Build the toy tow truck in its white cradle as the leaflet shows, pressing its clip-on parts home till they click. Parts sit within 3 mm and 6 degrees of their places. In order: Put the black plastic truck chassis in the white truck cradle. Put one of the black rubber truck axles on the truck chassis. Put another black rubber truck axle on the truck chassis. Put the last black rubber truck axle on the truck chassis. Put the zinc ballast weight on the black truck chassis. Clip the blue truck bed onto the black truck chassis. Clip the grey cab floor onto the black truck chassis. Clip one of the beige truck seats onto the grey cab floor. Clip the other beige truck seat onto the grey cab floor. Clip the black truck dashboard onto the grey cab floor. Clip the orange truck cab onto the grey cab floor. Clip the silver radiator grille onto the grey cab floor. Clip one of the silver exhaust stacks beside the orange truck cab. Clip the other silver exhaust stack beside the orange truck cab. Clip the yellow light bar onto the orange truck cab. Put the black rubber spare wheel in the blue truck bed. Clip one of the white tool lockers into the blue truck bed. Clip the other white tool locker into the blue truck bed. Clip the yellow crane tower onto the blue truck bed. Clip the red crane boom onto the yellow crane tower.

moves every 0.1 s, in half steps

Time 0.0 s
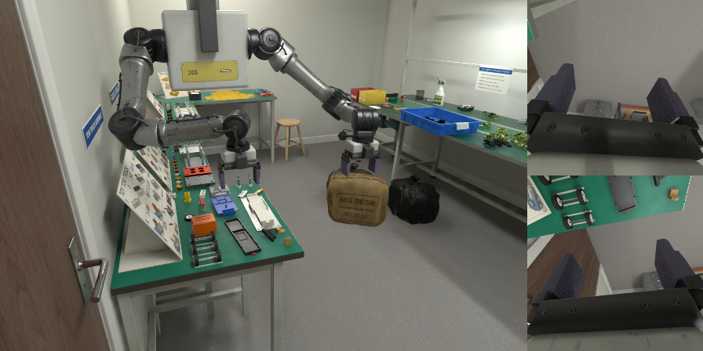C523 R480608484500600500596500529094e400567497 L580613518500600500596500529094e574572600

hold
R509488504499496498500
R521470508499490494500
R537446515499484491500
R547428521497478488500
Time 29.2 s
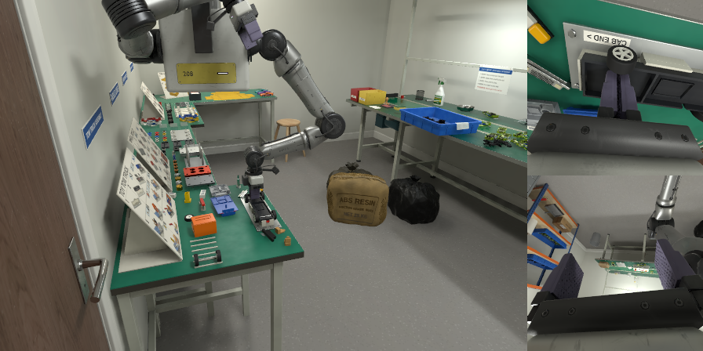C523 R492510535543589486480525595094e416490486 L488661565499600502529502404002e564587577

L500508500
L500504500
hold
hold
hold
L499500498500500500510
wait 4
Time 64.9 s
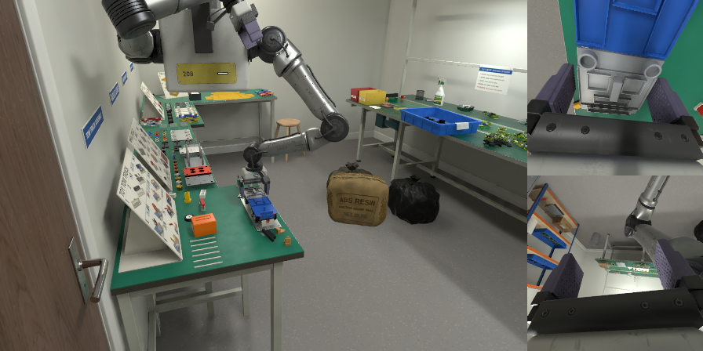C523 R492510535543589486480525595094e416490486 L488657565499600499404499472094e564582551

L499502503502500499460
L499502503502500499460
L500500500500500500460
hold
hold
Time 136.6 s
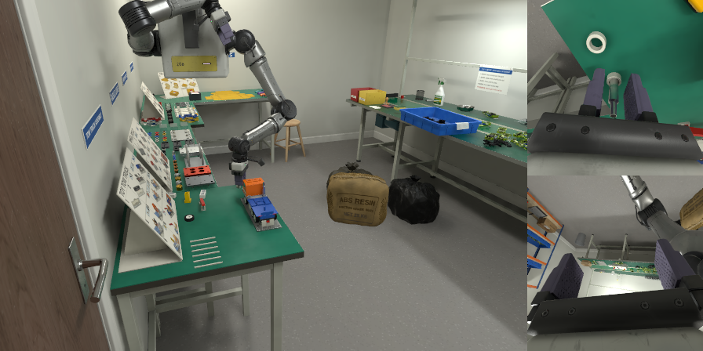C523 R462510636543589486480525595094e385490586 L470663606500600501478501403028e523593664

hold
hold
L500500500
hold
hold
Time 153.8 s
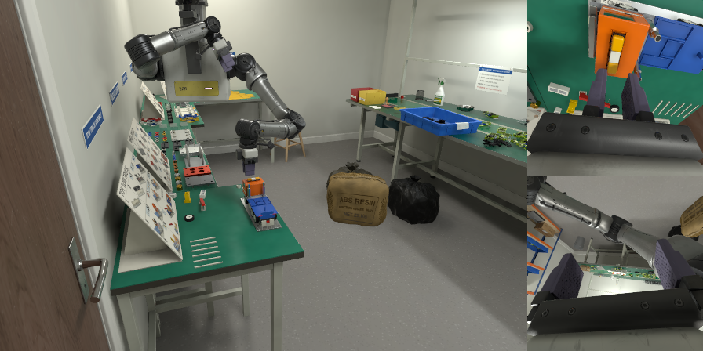C523 R462538635543589486480525595094e385518586 L481634564498600499529500404023e529601629

L401514452498500508500
L399516451498500508500
L400518450496500509500
L402522449496500509500
L402526449497500507500
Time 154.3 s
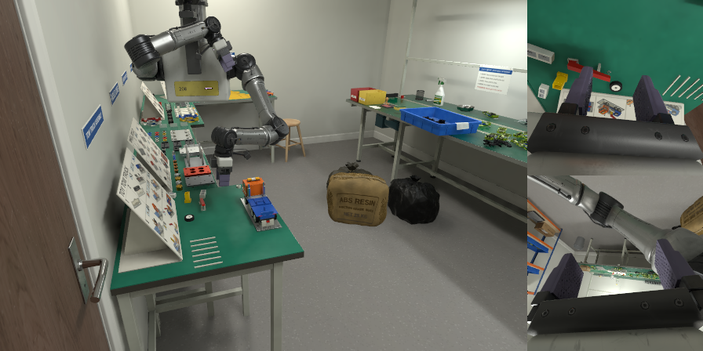C523 R462538635543589486480525595094e385518586 L457637552491600498529500404054e508604617

L402528449497500507500
L403534451496500509500
L407540453496500509500e406500475
L416550457497500507500e407498481
L426558462497500507500
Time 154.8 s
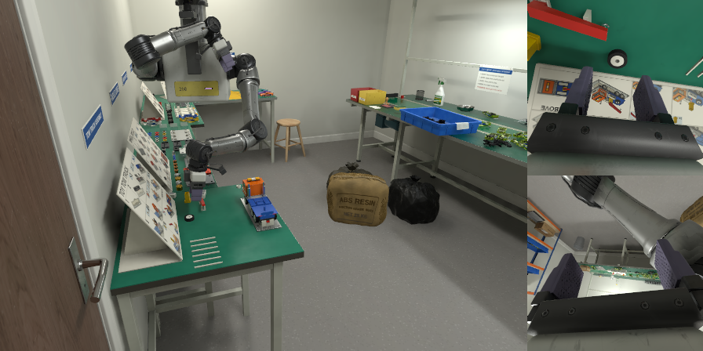C523 R462539636543589486480525595094e386518586 L430648539484599496529501404054e483604608

L453558476
L477550488
L495530496498500501500
hold
hold
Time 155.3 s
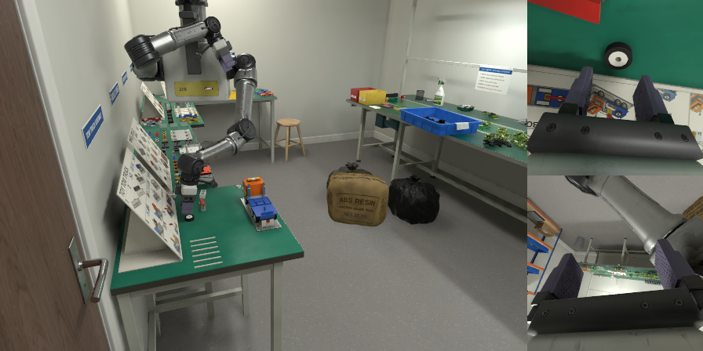C523 R462539636543589486480525595094e385518586 L423658535481598495529500404054e474603607

hold
L500514500
L501530497498500501500
L499542498
L500542500
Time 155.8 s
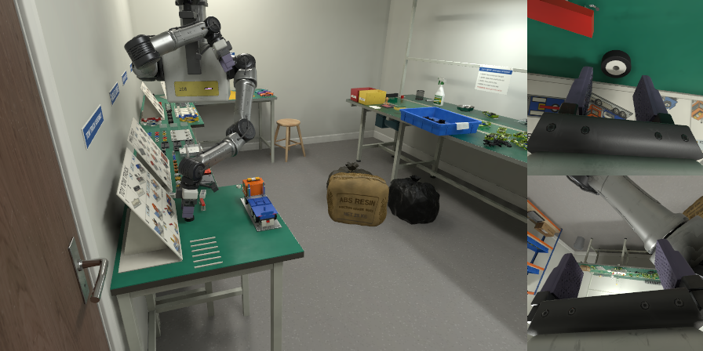C523 R462539636543589486480525595094e385518586 L423663535481598494529500404054e472603607

L500532500
L502520499500498500460
L500508500500498500460
L500502500500500500460
hold
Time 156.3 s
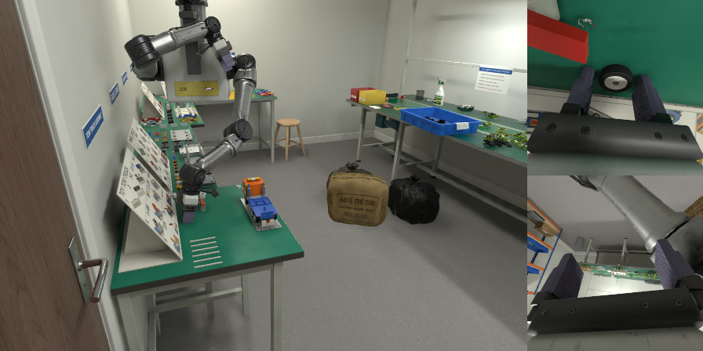C523 R462539635543589486480525595094e385518586 L423668535481598494530500404051e470603607

L500500500500500500460
L500500500500500500462
L500500500
L500494500
L500484500
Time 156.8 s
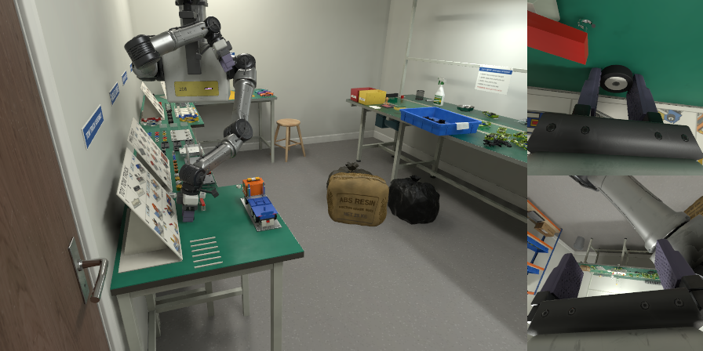C523 R462539636543589486480525595094e385518586 L423667535481598494529500404036e470603607

L504466500500496500500
L515448498502490499500
L544434495503476498500
L570428493504460495500
L594438493504446495500
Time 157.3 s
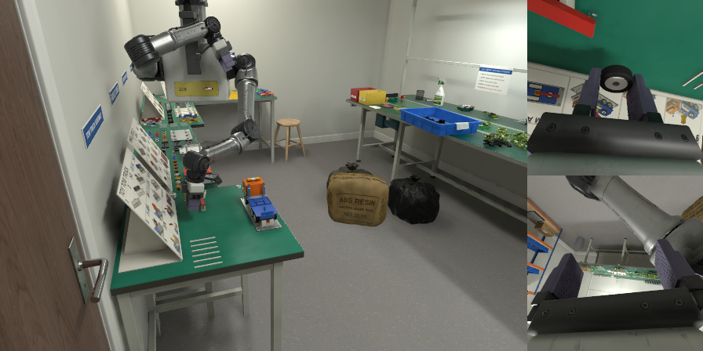C523 R462539635543589486480525595094e385518586 L431653534484598492545500411036e480604608

L603452493504440495500
L610464490502436496500
L614470488502432496500
L617478489501430497500
L615484490499430498500
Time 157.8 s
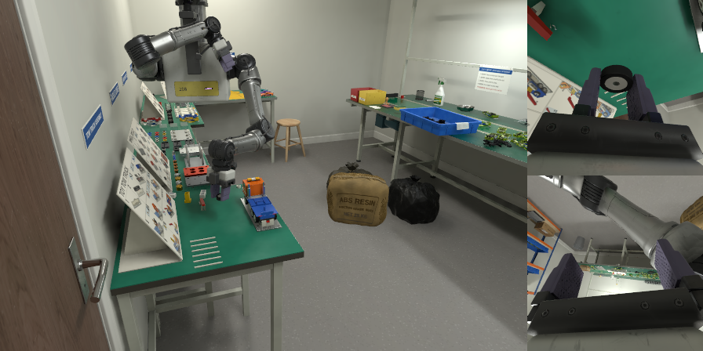C523 R462539635544589486480525595094e385518586 L460644531493599487587500451036e495605612

L615490490499432498500
L617494489496432498500
L617502489495432499500
L612510492493434500500
L591522492494446501500
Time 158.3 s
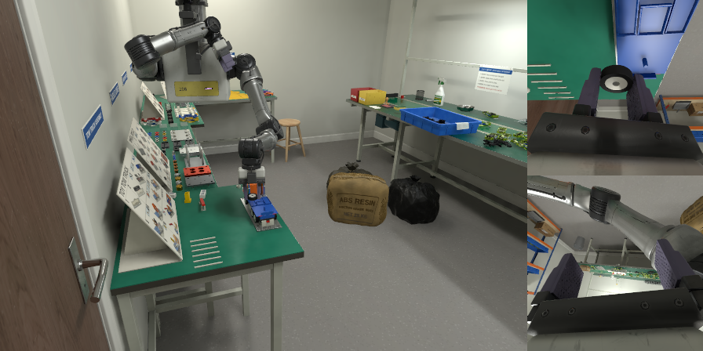C523 R462539636543589486480525595094e385518586 L490643528503598483599499511036e505605616

L566528493496460500500
L535526496497478499500
L512518500
L500510500
hold
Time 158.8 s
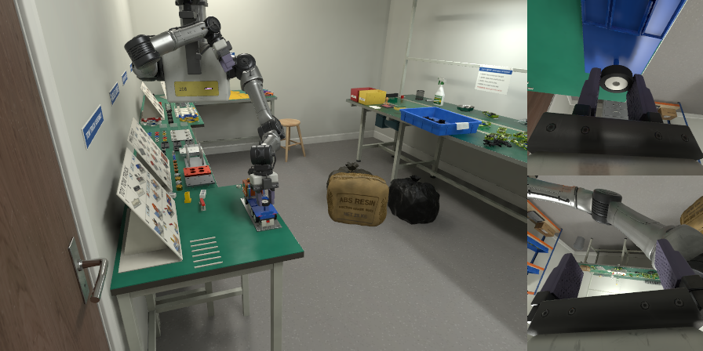C523 R462539636543589486480525595094e385518586 L499648528506598481595500530036e507606617

hold
hold
L498506501
L498514501499502503500
L499522503
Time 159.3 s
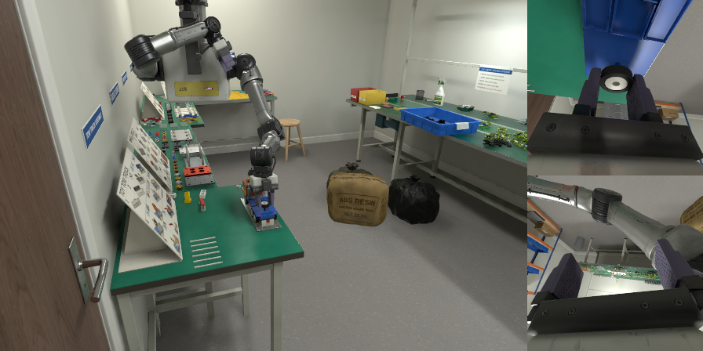C523 R462539635543589486480525595094e385518586 L499650527505598481596501529036e506606617

L501522502
L500518500
L499514498
L500510500
L500506500
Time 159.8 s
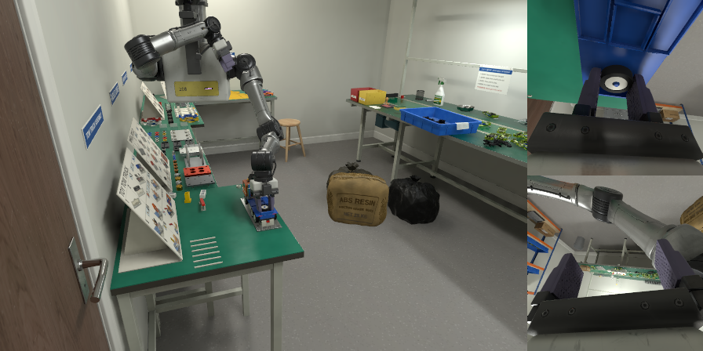C523 R462539636543589486480525595094e385518586 L499654528505598481596501529036e505607618

hold
hold
hold
L500500500500500500511
hold
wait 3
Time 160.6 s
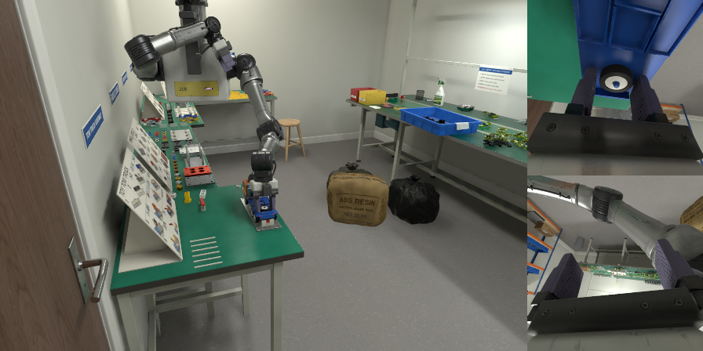C523 R462539636543589486480525595094e385518586 L499655528505598481596501529047e505607618

hold
L500496500
L500490500
L500476500
L500458500e515490498
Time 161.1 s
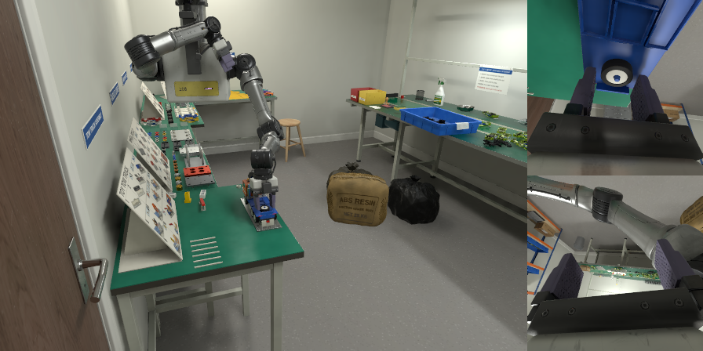C523 R462539636543589486480525595094e385518586 L499651528505598481596501529047e506607618

L491440508503508501525
L474426523504522502500
L452428540503538505500
L435442555504550507500
L422458565504558507500
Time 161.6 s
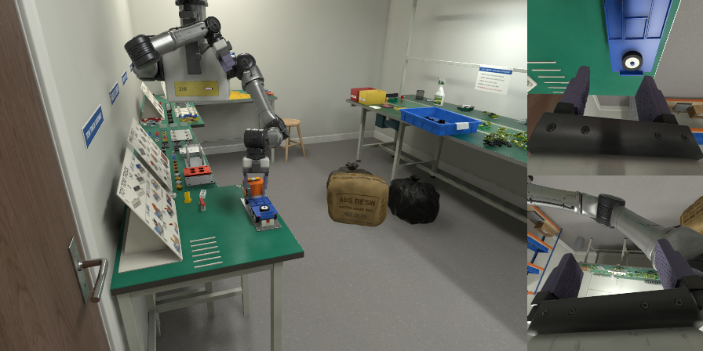C523 R462539636543589486480525595094e385518586 L490635535498598482600503505060e511607621

L417472568502562508500
L415482572501564509500
L415492572499566510500
L415500572497566511500
L414506570494566513500
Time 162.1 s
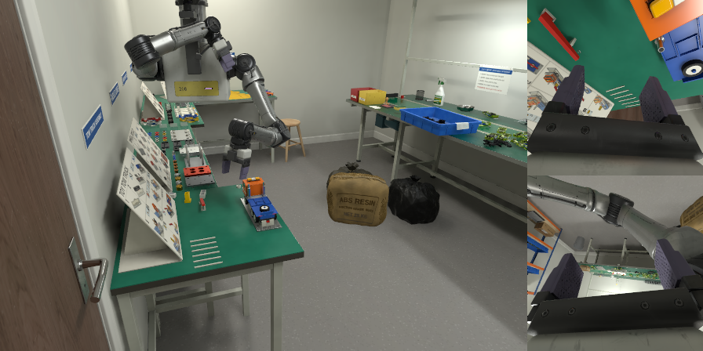C523 R462539635543589486480525595094e385518586 L467631555480597488583510445072e513611628

L415512572492564514500
L413520573489564513500
L415526572489562513500
L417532568488560514500
L422540565485556514500
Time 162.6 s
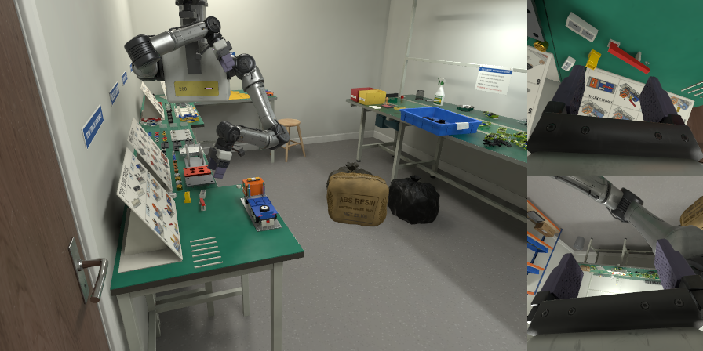C523 R462539635543589486480525595094e385518586 L445637574464593494539509408072e512617636

L426550563483554515500
L435558555485546514500
L448568545487538510500
L465566530491526508500
L480556517494514506500
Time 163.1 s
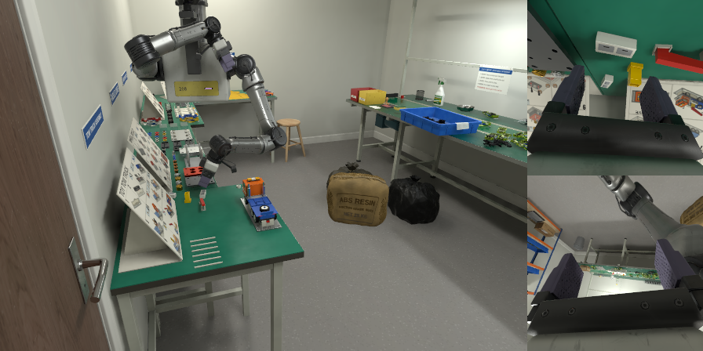C523 R462539636543589486480525595094e385518586 L431653585453588498505500400072e510622644

L492536507
L498518501
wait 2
L500498500
hold
L500502500
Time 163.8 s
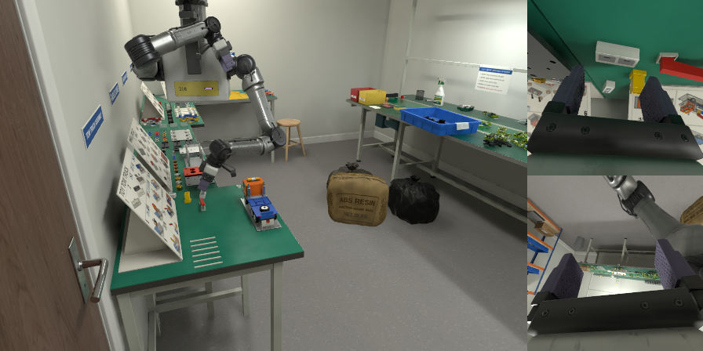C523 R462539636543589486480525595094e385518586 L430656586453588498505500400072e509623645

L500514500
L499528503
L499540503
L501542502
L502532499
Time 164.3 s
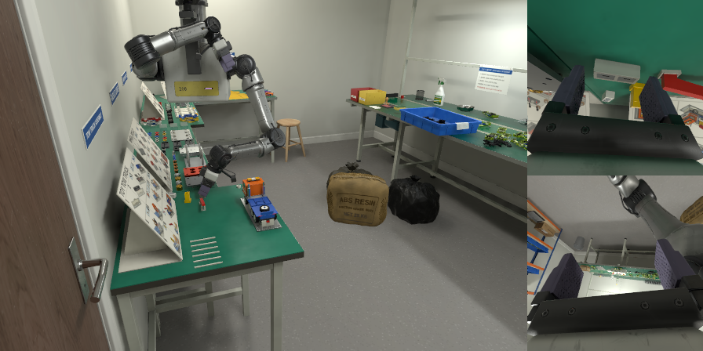C523 R462539636543589486480525595094e385518586 L430664586453588498504500400072e508624647

L500518500500500500460
L500508500500500500460
L500504500500500500460
hold
L500500500500500500460
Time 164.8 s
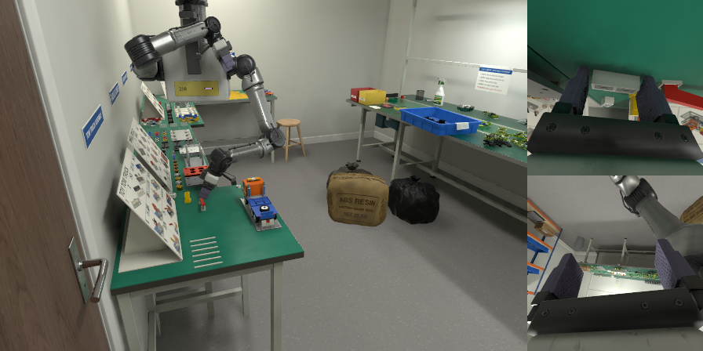C523 R462539636543589486480525595094e385518586 L430666586453588498504500400057e508624647

L500498500502500499460
L500500500502500499490
L500500500500500500490
L500498500500500500490
L500494500
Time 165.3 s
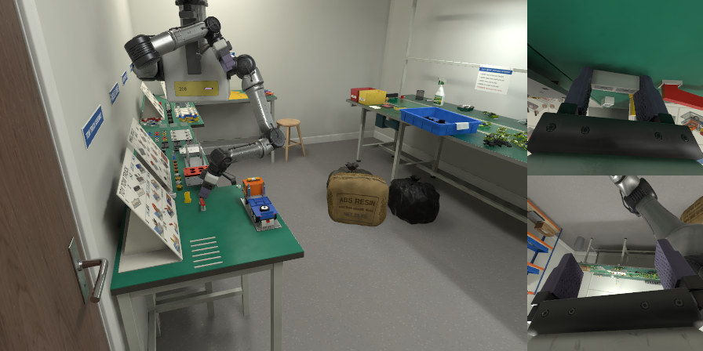C523 R462539635543589486480525595094e385518586 L430666586453588498504500400055e507624647

L502484499497502499500
L502466499496504500500
L504446500491510501500
L510430497474532499500
L516424493452554498500
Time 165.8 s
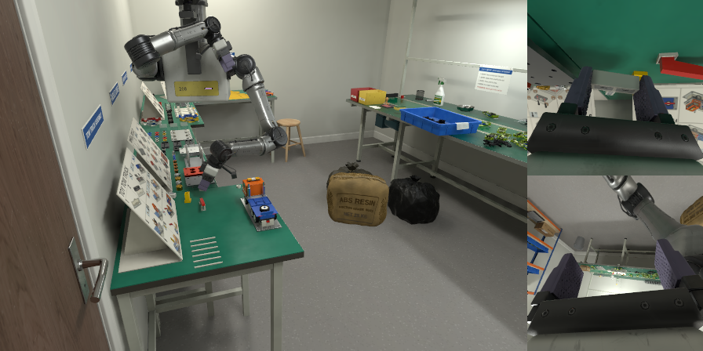C523 R462539636543589486480525595094e385518586 L431658586453588496498495400055e512621645

L520436490441566495500e554466489
L523456491438570493500e554466493
L521472492436572489500e553466494
L523480491434570486500
L523488491436568482500
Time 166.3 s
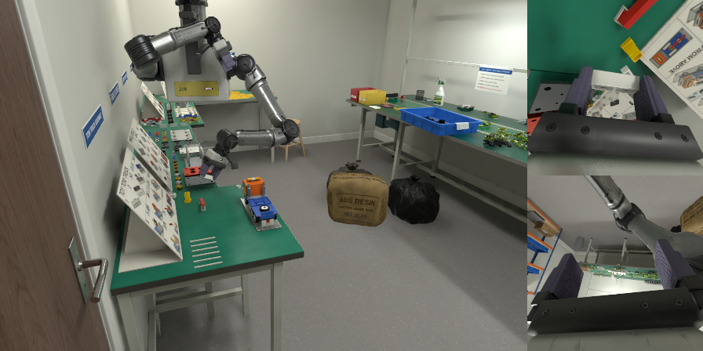C523 R462539635543589486480525595094e385518586 L437644583450583476438446443055e526612642

L521494492436566478500
L521500492434566474500
L524506493434564472500
L524516493435564469500
L523526491435562464500
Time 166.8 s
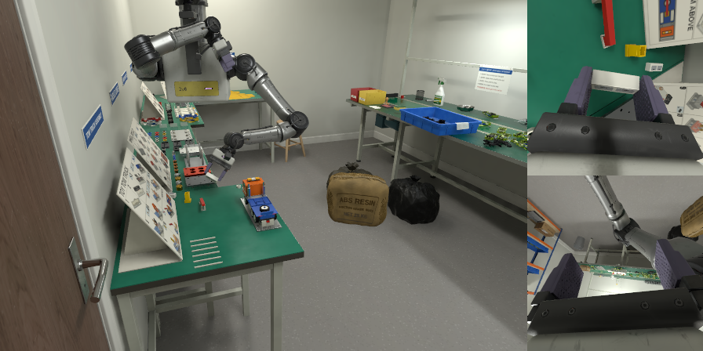C523 R462539636543589486480525595094e385518586 L443645581449575458414454522055e537603642

L523542491435558462500
L522556494438552462500
L517564497455538471500
L509562499474522483500
L502546499489510493500
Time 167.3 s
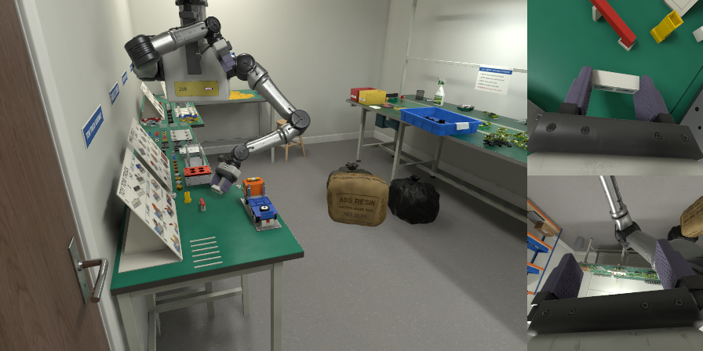C523 R462539636543589486480525595094e385518586 L447657580450567446425497566055e538603644

L500526500e489514509
L502510499
hold
hold
hold
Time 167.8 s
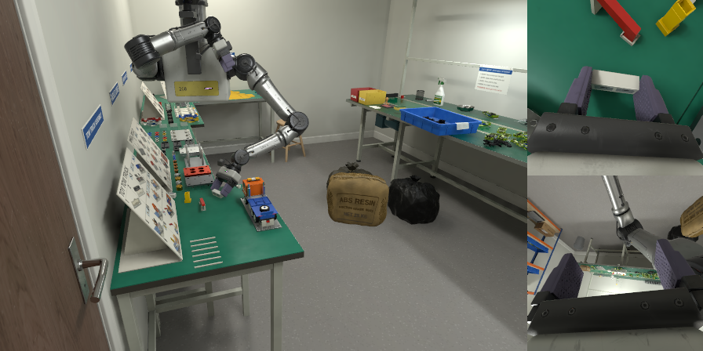C523 R462539635543589486480525595094e385518586 L448662580449566445427500568055e537605645

L500504500502500499500
L500508500
L499510498501500497500
L500510500
L498508501502498499500
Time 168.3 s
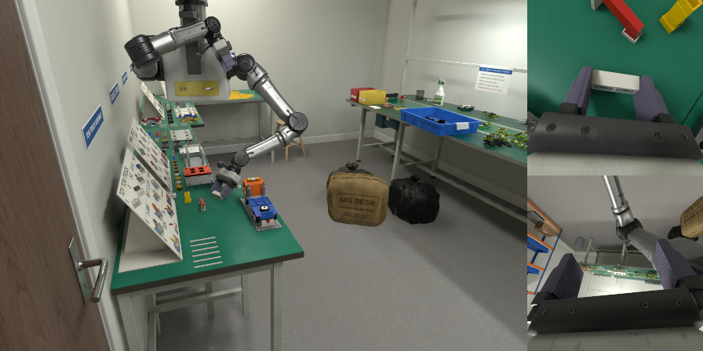C523 R462539636543589486480525595094e385518586 L448664579450567445427501568055e536605645

L498506501
L500504500500500500500
hold
hold
L500500500
L500500500500500500510
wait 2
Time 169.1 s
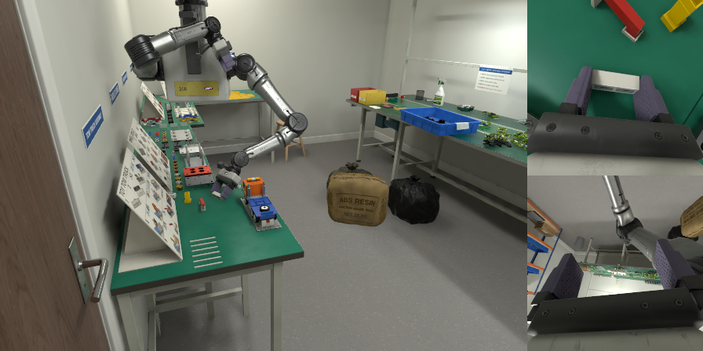C523 R462539636543589486480525595094e385518586 L447665580450568446426500568055e536605645

hold
hold
hold
hold
hold
L500492500
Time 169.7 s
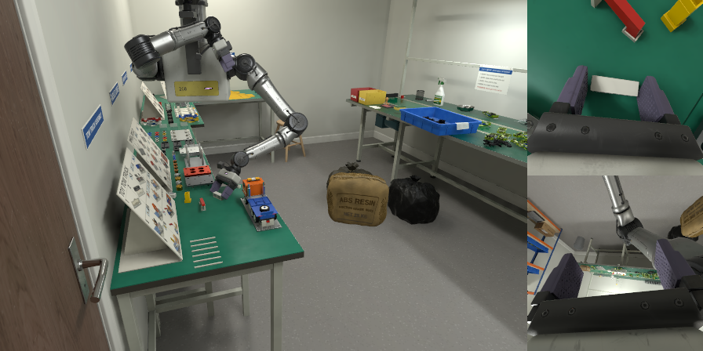C523 R462539636543589486480525595094e385518586 L448665580450568446426500568065e536605645

L500480500
L500460500503498501500
L500446500508494502470
L499452498531474505500
L499466498552452509500
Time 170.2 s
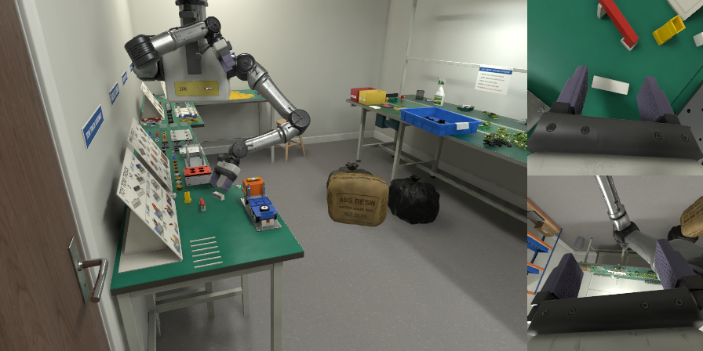C523 R462539636544589486480525595094e385518586 L448655580455574450418489557065e538601642

L496480500562440510500
L498490501562436507500
L499496503558432503500
L499500503555428498500e453530479
L499504503550426494500
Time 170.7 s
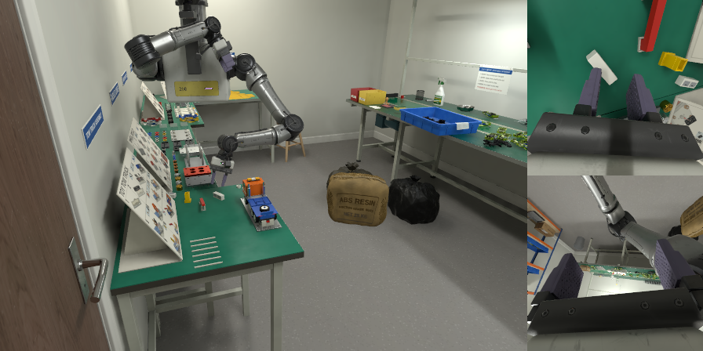C523 R462539635543589486480525595094e385518586 L447653580476594474405473488035e529606635

L499506503548426490500
L501508502543426486500
L501510502536428483500
L499516503525442483500
L499520503517460485500
